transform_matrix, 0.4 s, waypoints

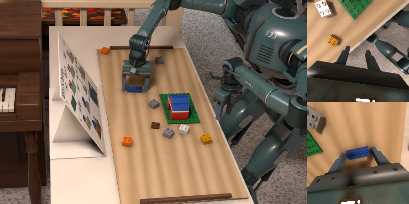R 549 -179 25, 1 0 -100, 95 -32 1, 79. L 332 157 87, -1 0 -100, -94 -35 1, 48. Base. Camera 1249 1351 1189, -37 -72 -59, -91 40 9
right matrix: 0.320 0.947 0.008 0.549 0.948 -0.320 0.003 -0.179 0.005 0.006 -1.000 0.025; gripper: 0.079
left matrix: 0.347 -0.938 -0.010 0.332 -0.938 -0.347 0.003 0.157 -0.006 0.008 -1.000 0.087; gripper: 0.048
base: 0.000 0.000 0.000

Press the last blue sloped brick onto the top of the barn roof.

right matrix: 0.319 0.948 0.009 0.549 0.948 -0.319 -0.001 -0.180 0.002 0.009 -1.000 0.024; gripper: 0.053
